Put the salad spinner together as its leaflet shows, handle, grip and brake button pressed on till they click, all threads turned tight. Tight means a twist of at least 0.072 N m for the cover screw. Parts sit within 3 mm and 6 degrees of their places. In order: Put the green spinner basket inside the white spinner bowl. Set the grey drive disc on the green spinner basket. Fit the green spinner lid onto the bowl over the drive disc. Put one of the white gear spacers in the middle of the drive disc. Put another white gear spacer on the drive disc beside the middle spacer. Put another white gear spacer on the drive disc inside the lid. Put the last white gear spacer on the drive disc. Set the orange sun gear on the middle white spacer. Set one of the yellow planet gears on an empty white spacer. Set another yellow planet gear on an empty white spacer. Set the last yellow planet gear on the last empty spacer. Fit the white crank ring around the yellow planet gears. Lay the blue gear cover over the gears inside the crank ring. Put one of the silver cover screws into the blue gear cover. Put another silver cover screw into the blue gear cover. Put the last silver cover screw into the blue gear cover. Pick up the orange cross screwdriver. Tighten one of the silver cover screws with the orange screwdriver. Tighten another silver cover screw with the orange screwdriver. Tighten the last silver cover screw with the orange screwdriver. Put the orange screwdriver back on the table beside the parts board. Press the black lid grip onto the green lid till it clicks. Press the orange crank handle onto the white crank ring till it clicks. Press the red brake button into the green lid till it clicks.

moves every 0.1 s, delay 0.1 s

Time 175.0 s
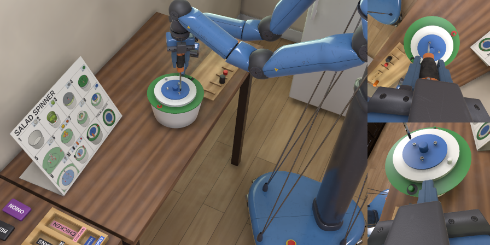C548 R494836612479557420403499525000e579791629 L493797583500600500405500467033e559762543

L500501500500465500500
L499500501500481500500
L498500501500493500500
hold
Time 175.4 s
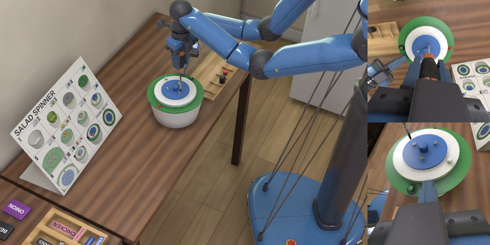C548 R494836612479557420403499525000e579791629 L494797583500600500428500431033e559762543

hold
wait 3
L499499501
hold
hold
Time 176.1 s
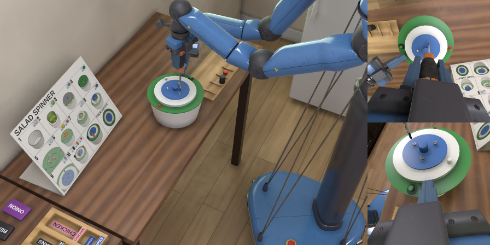C548 R494836612479557420403499525000e579791629 L493797583500600500428500430033e559762544

hold
L498504501
L498507502
L498505502
hold
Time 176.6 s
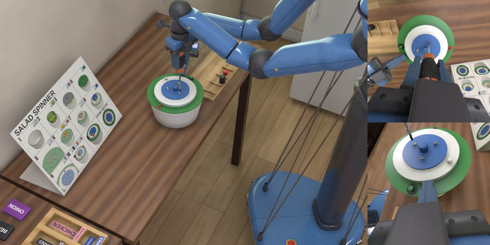C548 R494836612479557420403499525000e579791629 L493799583500600500428500430033e559761544

L499501501
L499504501
L499508500
L499510500499504499500
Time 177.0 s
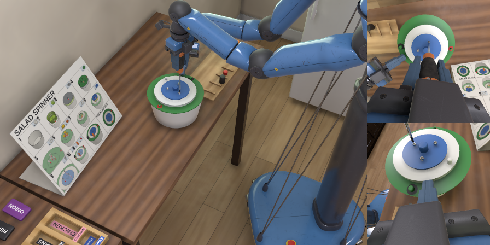C548 R494836612479557420403499525000e579791629 L493800583500600500428500430033e559762544

L499507500499525499500
L500506500500547500500
L500506500500557500500
L499506500499559499500
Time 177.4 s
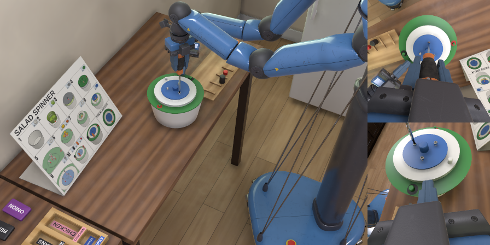C548 R494836612479557420403499525000e579791629 L493801583499600500404499470033e559762544

L499506500499559499500
L499506500500559499500
L499506500500559499500
L500506500499559499500
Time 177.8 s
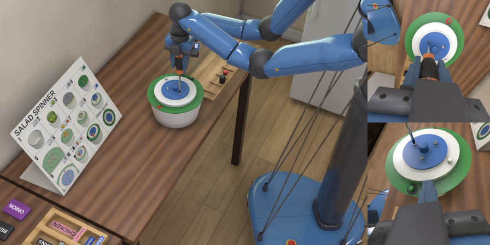C548 R494836612479557420403499525000e579791629 L493801583499600500417499555033e559762544

L500506500499559500500
L500506500500559499500
L499506500499559499500
L499506500499559499500
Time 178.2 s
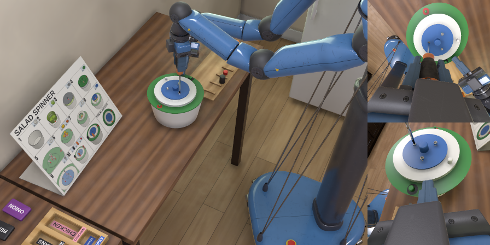C548 R494836612479557420403499525000e579791629 L493801584499600501490499599033e559762544

L500506500499559499500
L500506499500559499500
L500506499500560499500
L500506500499559500500
